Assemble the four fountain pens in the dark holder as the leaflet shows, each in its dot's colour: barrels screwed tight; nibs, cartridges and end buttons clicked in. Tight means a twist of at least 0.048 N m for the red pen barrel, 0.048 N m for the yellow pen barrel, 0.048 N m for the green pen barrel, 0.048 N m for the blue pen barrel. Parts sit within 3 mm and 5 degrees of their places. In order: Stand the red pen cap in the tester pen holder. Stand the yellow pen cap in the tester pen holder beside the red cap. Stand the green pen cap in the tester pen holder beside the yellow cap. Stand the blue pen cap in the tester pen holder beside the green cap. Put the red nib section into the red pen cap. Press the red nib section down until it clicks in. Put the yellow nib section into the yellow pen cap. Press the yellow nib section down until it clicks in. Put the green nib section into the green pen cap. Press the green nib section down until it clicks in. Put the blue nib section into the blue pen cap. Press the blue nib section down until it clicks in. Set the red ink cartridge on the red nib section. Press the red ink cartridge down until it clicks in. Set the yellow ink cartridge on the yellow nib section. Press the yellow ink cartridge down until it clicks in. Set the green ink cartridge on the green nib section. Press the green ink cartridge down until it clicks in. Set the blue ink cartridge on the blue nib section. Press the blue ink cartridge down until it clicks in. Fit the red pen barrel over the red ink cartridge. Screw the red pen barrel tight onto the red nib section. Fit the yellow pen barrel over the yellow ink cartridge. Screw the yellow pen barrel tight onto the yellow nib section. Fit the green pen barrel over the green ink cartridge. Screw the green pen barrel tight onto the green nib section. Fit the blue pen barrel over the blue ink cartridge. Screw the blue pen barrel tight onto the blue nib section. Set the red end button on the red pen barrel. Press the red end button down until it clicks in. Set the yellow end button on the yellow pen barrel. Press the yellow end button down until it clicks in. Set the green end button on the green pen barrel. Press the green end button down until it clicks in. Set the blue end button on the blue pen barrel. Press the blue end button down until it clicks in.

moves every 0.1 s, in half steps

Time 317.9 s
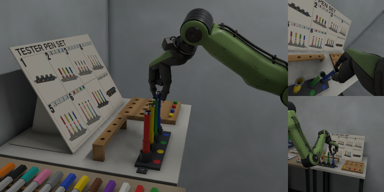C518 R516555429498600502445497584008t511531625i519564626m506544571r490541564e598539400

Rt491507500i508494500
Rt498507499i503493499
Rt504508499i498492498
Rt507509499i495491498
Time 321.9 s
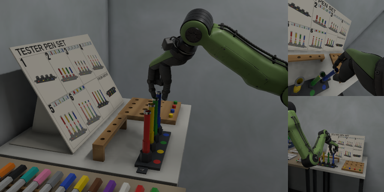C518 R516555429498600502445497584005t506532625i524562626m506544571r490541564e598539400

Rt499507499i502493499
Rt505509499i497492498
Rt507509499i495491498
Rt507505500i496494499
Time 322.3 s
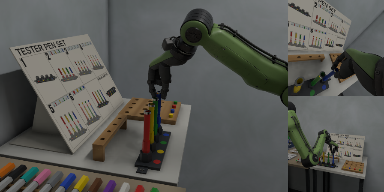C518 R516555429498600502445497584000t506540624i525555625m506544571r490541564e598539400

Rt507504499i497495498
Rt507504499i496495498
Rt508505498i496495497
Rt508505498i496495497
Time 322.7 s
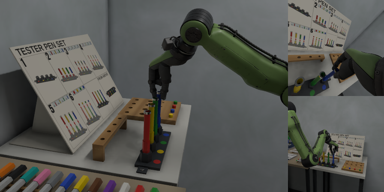C518 R516555429498600502445497584000t508537625i522557626m506544571r490541564e598539400

Rt508506497i496494497
Rt508507498
Ri497493498
Rt506509498
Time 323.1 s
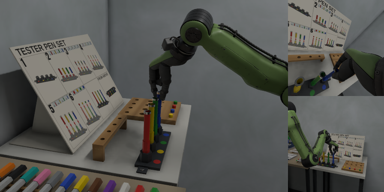C518 R516555429498600502445497584002t514535625i517559625m506544571r490541564e598539400

Rt503500500i499501500
Rt501496500i499504500
Ri499505500
Rt497497499i503503499
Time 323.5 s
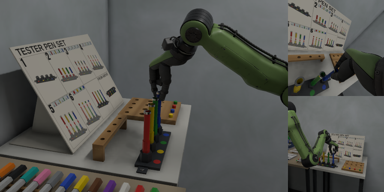C518 R516555429498600502445497584006t516532625i515562626m506544572r490541564e598539400

Rt492500500i508500500
Rt488504500i511496500
Rt489506500i509495500
Rt496507499i504494499
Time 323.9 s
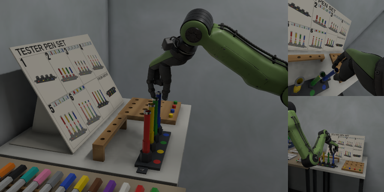C518 R516555429498600502445497584003t504534625i526560625m506544571r490541564e598539400

Rt503508499i498493499
Rt507509499i495491498
Rt508505500
Ri497495499
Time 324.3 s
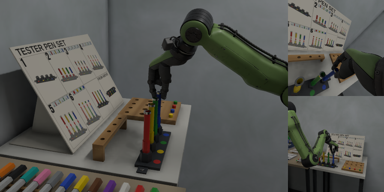C518 R516555429498600502445497584000t506539625i524555625m506544571r490541564e598539400

Ri497495498
Rt507505499
Rt508505498i496495497
Rt509506497i496494497
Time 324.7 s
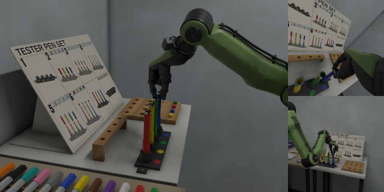C518 R516555429498600502445497584000t508537625i522557625m506544571r490541564e598539400

Rt509507497i496494497
Ri497493498
Rt506508498
Rt503500500i498500500
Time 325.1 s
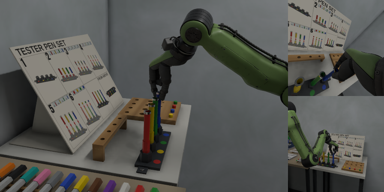C518 R516555429498600502445497584002t514535625i517560626m506544571r490541564e598539400

Rt502497500i499503500
Rt502495500i499504500
Rt499497500i500503500
Rt493499500i505501500
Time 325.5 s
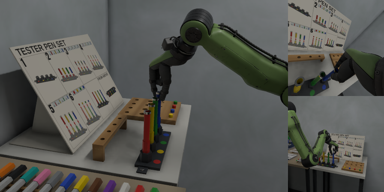C518 R516555429498600502445497584008t516531625i516563626m506544572r490541564e598539400

Rt489503500i510498500
Rt488506500i511495500
Rt494506499i507494499
Rt500507499i500493499
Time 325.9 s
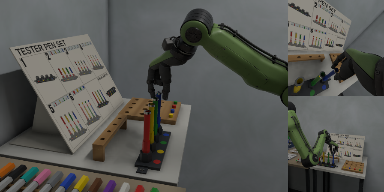C518 R516555429498600502445497584001t503535625i527559626m506544571r490541564e598539400

Rt506509499i496492498
Rt507508499i495492498
Rt507505500i496495499
Rt507504499i497495498
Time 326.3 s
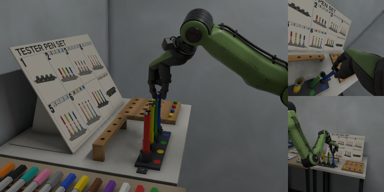C518 R516555429498600502445497584000t506539625i524556626m506544571r490541564e598539400

Rt508504499i497495498
Rt508505498i497495497
Rt508506498i496495497
Rt508506498i496494497
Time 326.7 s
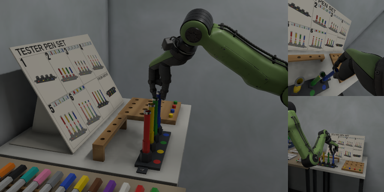C518 R516555429498600502445497584000t509537625i521558625m506544571r490541564e598539400

Rt508507498i496493498
hold
Rt506509497
Rt502498500i499501500
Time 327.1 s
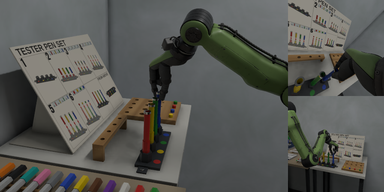C518 R516555429498600502445497584002t515535625i516560626m506544571r490541564e598539400

Rt502495500i500504500
Rt501496500
Rt496498499i504503499
Rt490501500i508500500
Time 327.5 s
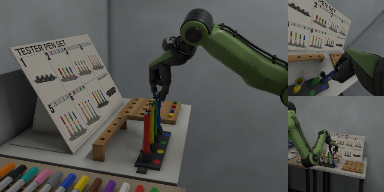C518 R516555429498600502445497584008t515531625i517563626m506544572r490541564e598539400

Rt488504500i511496500
Rt491506500i508494500
Rt497507499i502493499
Rt503509499i497492498
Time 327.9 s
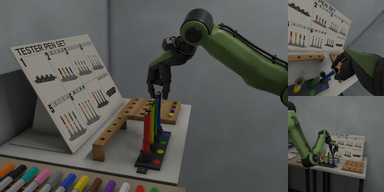C518 R516555429498600502445497584000t503536625i527558625m506544571r490541564e598539400

Rt507509499i495491498
Rt508505500i497494499
Ri497495499
Rt507504499i497495498
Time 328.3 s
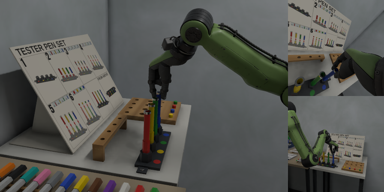C518 R516555429498600502445497584000t507539625i524556626m506544571r490541564e598539400

R500502500t507505498i496495497
Rt508505498i496495497
Rt508506498i496494497
Rt508507498i496494498
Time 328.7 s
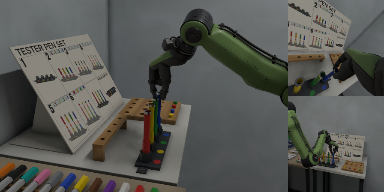C518 R516555429498600502445497583000t510536625i520558625m506544571r490541564e598539400

Rt508508498
hold
Rt503499500i499500500
Rt502497500i499503500
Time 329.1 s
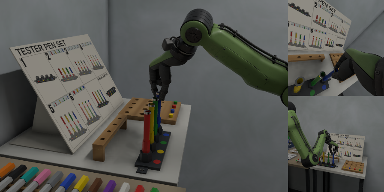C518 R516555429498600502445497584002t515535625i516560626m506544571r490541564e598539400

Rt502496499i499504499
Rt499497499i502503499
Rt493499500i507501500
Rt488503500i510498500
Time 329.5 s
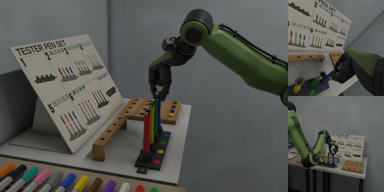C518 R516555429498600502445497584008t514531624i518563625m506544572r490541564e598539400

Rt488506500i510495500
Rt494507500i505494500
Rt501508499i499493499
Rt507509499i496491498
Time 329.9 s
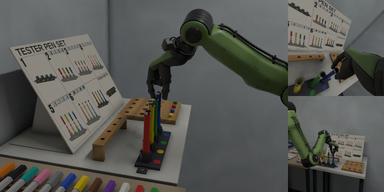C518 R516555429498600502445497584000t503538625i527557625m506544571r490541564e598539400

Rt508508499i496492498
Rt508504500i497495499
Ri496495498
Rt507504499
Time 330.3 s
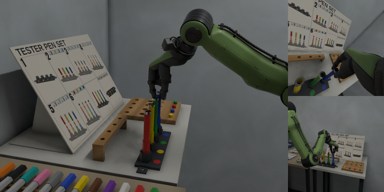C518 R516555429498600502445497584000t507539625i524556626m506544571r490541564e598539400

Rt508505498i496495497
Rt508506498i496494498
Rt509506497i496494497
Rt508507497i496493497
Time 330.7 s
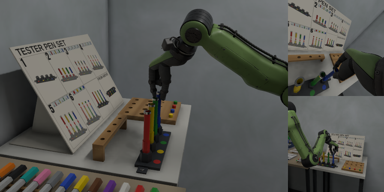C518 R516555429498600502445497584001t511536625i519559626m506544571r490541564e598539400

Rt507508497
Ri500492498
Rt502498500i500502500
Rt501496500i499505500
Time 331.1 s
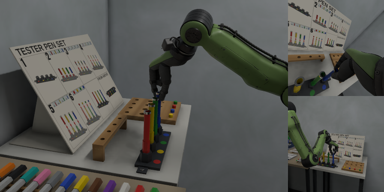C518 R516556429498600502445497584003t515534625i516560626m506544571r490541564e598539400

Rt500496500i500504500
Rt495498500i504502500
Rt490502500i509499500
Rt488505500i511496500
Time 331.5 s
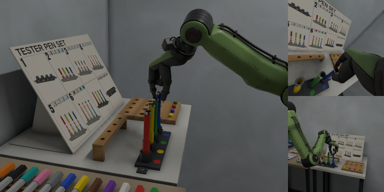C518 R516555429498600502445497584008t511531625i520563625m506544571r490541564e598539400

Rt492507500i508494500
Rt499507499i502493499
Rt505509499i497492498
Rt507509499i495491498
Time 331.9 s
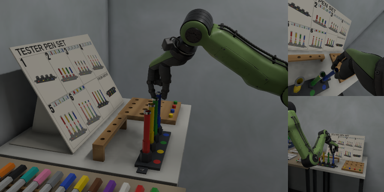C518 R516555429498600502445497584000t505539624i526555625m506544571r490541564e598539400

Rt507505500i496494499
Ri497495498
Rt508504499i497495498
Ri496495497
